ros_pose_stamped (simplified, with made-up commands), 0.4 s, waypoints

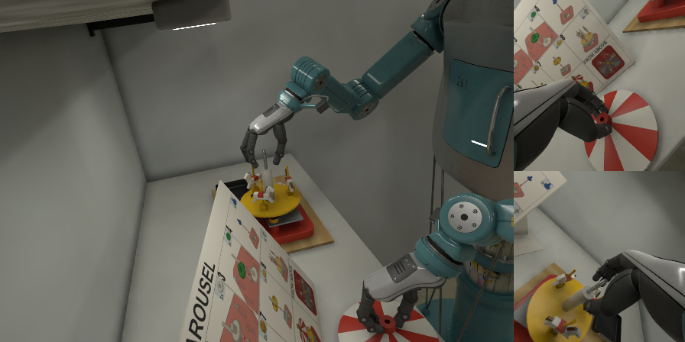R 579 -79 994, 14 2 -99, 98 12 14, 38, tips 15 20 124, 24 73 126, 6 73 126. L 436 291 843, 0 0 -100, -100 5 0, 17, tips 14 -30 124, 24 -62 125, 7 -63 125. Base. Camera 624 678 1338, -3 -90 -44, -99 9 -13
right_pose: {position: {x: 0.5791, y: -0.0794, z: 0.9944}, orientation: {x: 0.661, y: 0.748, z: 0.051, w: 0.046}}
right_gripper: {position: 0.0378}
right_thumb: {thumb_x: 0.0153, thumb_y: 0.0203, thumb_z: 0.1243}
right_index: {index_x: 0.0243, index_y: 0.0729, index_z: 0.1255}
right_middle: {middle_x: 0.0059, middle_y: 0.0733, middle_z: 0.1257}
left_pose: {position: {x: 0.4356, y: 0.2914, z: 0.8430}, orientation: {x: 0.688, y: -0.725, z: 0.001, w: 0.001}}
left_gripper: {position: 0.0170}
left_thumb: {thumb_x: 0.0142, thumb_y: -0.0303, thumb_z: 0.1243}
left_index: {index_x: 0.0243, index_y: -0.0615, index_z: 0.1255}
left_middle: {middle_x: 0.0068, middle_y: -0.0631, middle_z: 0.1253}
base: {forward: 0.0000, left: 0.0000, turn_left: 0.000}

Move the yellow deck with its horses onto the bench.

right_pose: {position: {x: 0.5787, y: -0.0739, z: 0.9713}, orientation: {x: 0.660, y: 0.748, z: 0.052, w: 0.045}}
right_gripper: {position: 0.0376}
right_thumb: {thumb_x: 0.0155, thumb_y: 0.0202, thumb_z: 0.1243}
right_index: {index_x: 0.0243, index_y: 0.0730, index_z: 0.1255}
right_middle: {middle_x: 0.0059, middle_y: 0.0734, middle_z: 0.1257}
left_pose: {position: {x: 0.4355, y: 0.2914, z: 0.8429}, orientation: {x: 0.688, y: -0.725, z: 0.000, w: 0.001}}
left_gripper: {position: 0.0020}
left_thumb: {thumb_x: 0.0159, thumb_y: -0.0457, thumb_z: 0.1195}
left_index: {index_x: 0.0225, index_y: -0.0532, index_z: 0.1230}
left_middle: {middle_x: 0.0066, middle_y: -0.0558, middle_z: 0.1227}
base: {forward: 0.0000, left: 0.0001, turn_left: 0.000}
